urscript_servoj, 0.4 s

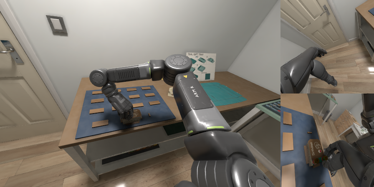R joints 119 33 -113 94 123 -110 -150, 427 -213 75, 0 0 -100, -89 -45 0, 20, tips 15 29 124, 24 65 125, 6 64 125, -10 41 66, -21 39 59. L joints 132 85 -77 105 92 -98 20, 405 450 288, 0 0 -100, -100 0 0, 96, tips 15 12 123, 21 -106 124, 4 -106 125, -13 -107 122, -28 -104 102. Torso joints 178. Base. Head -38 30. Camera 152 -54 471, 59 -53 -61, -60 -79 11
servoj([2.0700, 0.5811, -1.9668, 1.6400, 2.1500, -1.9178, -2.6175]) # right
rq_move(201) # right
set_thumb([0.015, 0.029, 0.124]) # right
set_index([0.024, 0.065, 0.125]) # right
set_middle([0.006, 0.064, 0.125]) # right
set_ring([-0.010, 0.041, 0.066]) # right
set_little([-0.021, 0.039, 0.059]) # right
servoj([2.3097, 1.4882, -1.3471, 1.8382, 1.6041, -1.7142, 0.3525]) # left
rq_move(0) # left
set_thumb([0.015, 0.012, 0.123]) # left
set_index([0.021, -0.106, 0.124]) # left
set_middle([0.004, -0.106, 0.125]) # left
set_ring([-0.013, -0.107, 0.122]) # left
set_little([-0.028, -0.104, 0.102]) # left
set_torso([0.178])
set_base([0.000, 0.000, 0.0000])
set_head([-0.6577, 0.5274])

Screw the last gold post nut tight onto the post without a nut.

servoj([2.0694, 0.5811, -1.9663, 1.6378, 2.1496, -1.9176, -2.6165]) # right
rq_move(224) # right
set_thumb([0.015, 0.033, 0.124]) # right
set_index([0.024, 0.060, 0.125]) # right
set_middle([0.006, 0.059, 0.125]) # right
